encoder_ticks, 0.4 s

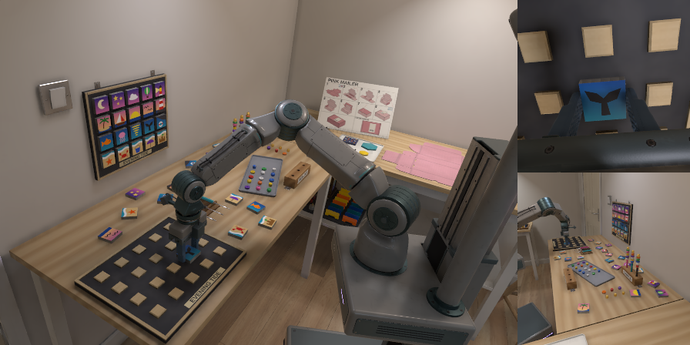R joints -145 -63 -116 95 -63 64 71, 611 42 826, 1 0 -100, -41 -91 0, 49. Torso joints 479. Base. Camera 407 804 1536, 3 -88 -48, -99 -8 9
397,1328,723,3125,1331,2779,2861,49,479,0,0,2048

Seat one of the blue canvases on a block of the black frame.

397,1328,724,3125,1331,2779,2861,64,479,0,0,2048
